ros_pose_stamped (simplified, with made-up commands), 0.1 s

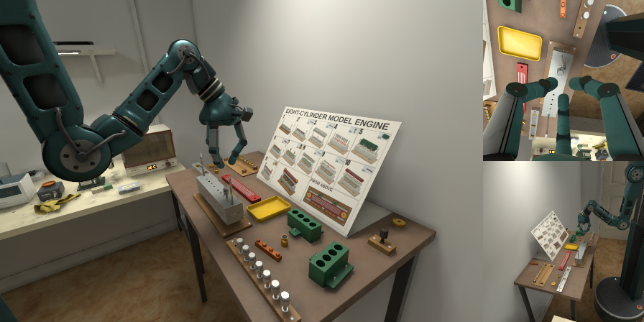R 339 -165 197, -4 1 -100, -58 82 4, 21, tips 0 -19 152, 16 9 152, -16 9 152. Base. Camera -116 -415 395, 85 38 -37, 38 -92 -7
pose: {position: {x: 0.3389, y: -0.1651, z: 0.1974}, orientation: {x: 0.302, y: -0.953, z: -0.013, w: 0.019}}
gripper: {position: 0.0207}
thumb: {thumb_x: 0.0000, thumb_y: -0.0188, thumb_z: 0.1524}
index: {index_x: 0.0159, index_y: 0.0092, index_z: 0.1519}
middle: {middle_x: -0.0162, middle_y: 0.0094, middle_z: 0.1521}
base: {forward: 0.0000, left: 0.0000, turn_left: 0.000}

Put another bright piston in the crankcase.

pose: {position: {x: 0.3183, y: -0.1802, z: 0.2125}, orientation: {x: 0.270, y: -0.963, z: -0.013, w: 0.017}}
index: {index_x: 0.0158, index_y: 0.0090, index_z: 0.1517}
middle: {middle_x: -0.0158, middle_y: 0.0090, middle_z: 0.1519}
base: {forward: -0.0002, left: 0.0000, turn_left: 0.000}
